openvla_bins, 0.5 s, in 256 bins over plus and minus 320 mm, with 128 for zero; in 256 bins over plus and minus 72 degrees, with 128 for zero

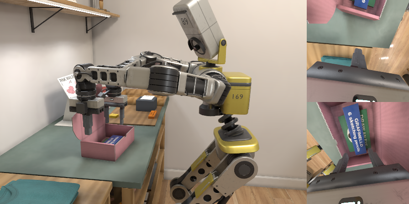R -176 86 1203, -2 97 25, -96 -8 25, 60. L -231 103 947, -1 97 25, 96 7 -25, 0. Base. Camera 499, 1 -97 -25

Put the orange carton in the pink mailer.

149 113 180 128 128 128 139 128 128 128 128 128 128 0 128 128 128
